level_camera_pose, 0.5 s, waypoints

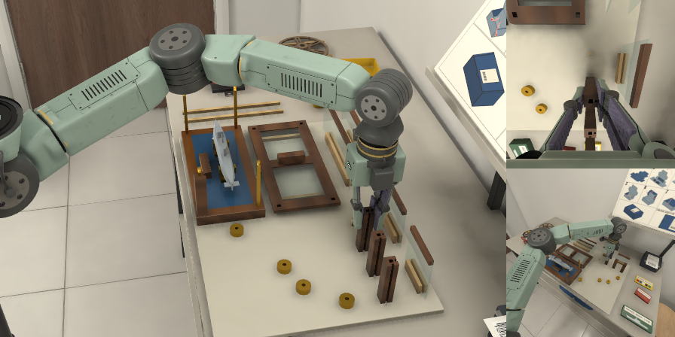R 196 806 872, 0 100 0, 98 0 18, 19. Base. Camera 891, 0 62 78, 100 0 0
R549701468500600500598500518019 B500500500

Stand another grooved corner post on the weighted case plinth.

R548696469500600500599500517000
